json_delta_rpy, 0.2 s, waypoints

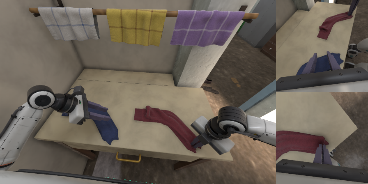R 315 -252 796, 0 0 -100, -79 -61 0, 4. L 388 192 878, 28 -50 -82, -87 -49 0, 44. Base. Head 6 49. Camera 147 8 1338, 66 7 -75, 10 -100 0

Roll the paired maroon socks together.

{"right": {"position": {"x": 2.9, "y": 1.6, "z": -2.0}, "rotation": {"roll": -0.3, "pitch": 0.1, "yaw": 0.3}, "grip": 0.05}, "left": {"position": {"x": 0.8, "y": -0.5, "z": -0.1}, "rotation": {"roll": 0.2, "pitch": 0.1, "yaw": 0.2}}, "base": {"forward": 0.0, "left": 0.1, "turn_left": 0.0}}
